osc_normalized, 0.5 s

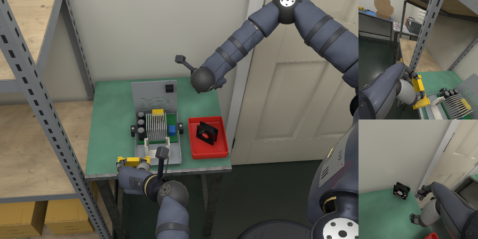R 568 -255 115, 29 -16 -94, -19 -98 10, 46, tips 15 16 125, 23 77 125, 7 78 125, -10 40 66, -21 39 60. L 593 153 157, 44 -68 -59, -84 -55 1, 16, tips 14 -27 124, 15 -71 125, 6 -45 63, -10 -43 56, -22 -42 51. Base. Camera 232 532 981, 30 -55 -78, -87 -49 0

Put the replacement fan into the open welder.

[0.297, -0.439, 0.013, 0.103, 0.533, -0.098, 0.04, 0.000, 0.000, 0.000, 0.000, 0.000, 0.000, 0.000, 0.000, 0.000, 0.000, 0.000, 0.000, 0.000, 0.000, 0.000, 0.000, 0.000, 0.000, 0.000, 0.000, 0.000, 0.98, 0.007, -0.004, 0.001, 0.000, -0.007, 0.000, 0.000, 0.000, 0.000, 0.000, 0.000, 0.000, 0.000, 0.000, 0.000, 0.000, 0.000, 0.000]
